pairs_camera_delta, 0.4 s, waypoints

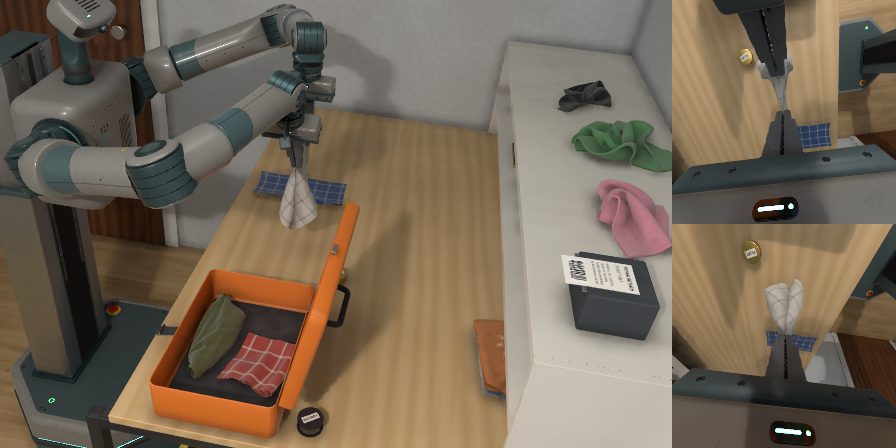R -93 -149 1574, 4 47 88, -98 -15 12, 2. L -77 -209 1637, -6 82 57, -98 -15 12, 2. Base. Camera 1068, 6 -82 -57

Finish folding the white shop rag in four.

R: position x=+0 y=+0 z=+0 grip=+22 | L: position x=+1 y=+0 z=+0 grip=-2 | base forward=+0 left=+0 turn_left=+0.0
